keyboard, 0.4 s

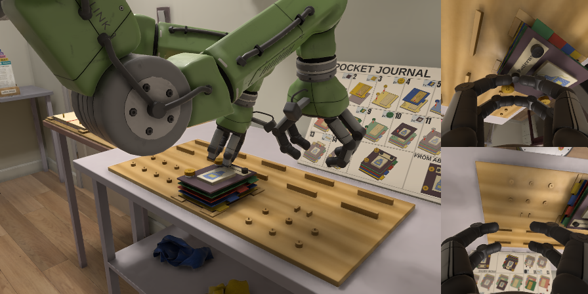R 164 232 598, 12 98 16, -79 -1 62, 46, tips 19 -31 130, 18 31 130, -18 31 131, -18 -30 131. L -4 312 796, -30 95 9, -30 0 -95, 9, tips 18 14 131, 18 -11 131, -18 -6 128, -18 6 128. Base. Camera 1183, -1 33 94, 100 2 0

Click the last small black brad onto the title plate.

R> x1 L> f6 x9 thumb 0 -5 -3 index 0 6 -4 middle 0 6 -3 ring 0 -6 -3
